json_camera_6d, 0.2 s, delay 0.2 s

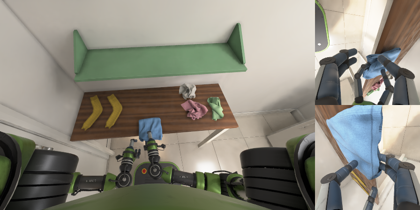R -63 218 790, -25 -22 94, -3 97 22, 44, tips 0 -31 145, 12 30 146, -12 30 147. L -136 266 761, 15 -10 98, -17 -98 -8, 48, tips 0 33 146, 12 -32 147, -12 -32 147. Base. Camera 1611, 0 -52 -85
{"right": {"position": [-0.063, 0.218, 0.790], "rotation": [0.967, -0.031, 0.254, -0.027, 0.975, 0.222], "gripper": 0.044, "thumb": [0.000, -0.031, 0.145], "index": [0.012, 0.030, 0.146], "middle": [-0.012, 0.030, 0.147]}, "left": {"position": [-0.136, 0.266, 0.761], "rotation": [-0.974, 0.153, 0.169, -0.167, -0.983, -0.075], "gripper": 0.048, "thumb": [0.000, 0.033, 0.146], "index": [0.012, -0.032, 0.147], "middle": [-0.012, -0.032, 0.147]}, "base": [0.000, 0.000, 0.000]}

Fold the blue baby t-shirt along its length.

{"right": {"position": [-0.063, 0.210, 0.796], "rotation": [0.966, -0.032, 0.255, -0.027, 0.974, 0.224], "gripper": 0.044, "thumb": [0.000, -0.031, 0.146], "index": [0.012, 0.031, 0.147], "middle": [-0.012, 0.029, 0.147]}, "left": {"position": [-0.136, 0.266, 0.762], "rotation": [-0.973, 0.153, 0.174, -0.167, -0.983, -0.072], "gripper": 0.048, "thumb": [0.000, 0.033, 0.146], "index": [0.012, -0.032, 0.147], "middle": [-0.012, -0.033, 0.147]}, "base": [0.000, 0.000, 0.000]}
